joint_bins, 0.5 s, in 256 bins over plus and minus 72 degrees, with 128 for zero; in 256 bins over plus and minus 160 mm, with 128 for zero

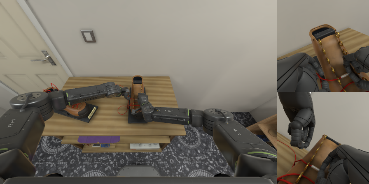R joints 51 25 -95 92 -22 -58 111, 561 0 119, 47 25 -85, 87 0 49, 0, tips 16 32 90, 16 44 92, 6 36 57, -8 35 51, -18 34 46. L joints 68 36 -95 90 48 -39 79, 564 62 139, -11 -41 -91, -99 3 11, 6, tips 15 -26 91, 15 -53 92, 6 -37 63, -8 -34 55, -18 -32 50. Torso joints 848. Base. Head 0 50. Camera 132 0 714, 64 0 -77, 0 -100 0

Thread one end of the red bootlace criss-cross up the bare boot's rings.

130 131 127 131 131 131 124 1 128 128 128 128 128 128 128 128 128 128 128 128 128 128 128 128 130 128 130 130 129 127 20 128 128 128 128 128 128 128 128 128 128 128 128 128 128 128 128 128 128 128 128 128
